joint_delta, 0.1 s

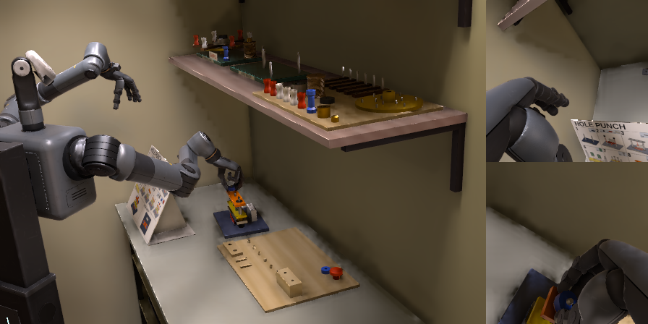R joints 50 29 -46 67 18 -87 88, 720 -239 957, 1 1 -100, 63 -78 0, 19, tips 13 29 123, 25 62 123, 6 67 125, -14 43 56. L joints 82 58 -44 116 71 -102 69, 558 87 1312, 0 0 -100, -100 0 0, 96, tips 17 13 122, 29 -106 123, 6 -107 125, -18 -107 121. Torso joints 739. Base. Camera -1046 -1359 1779, 81 49 -33, 49 -87 -7

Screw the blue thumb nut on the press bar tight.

R516473510459492455558485t511528490i499492498m500483493r500500500 L501500501503501498503500
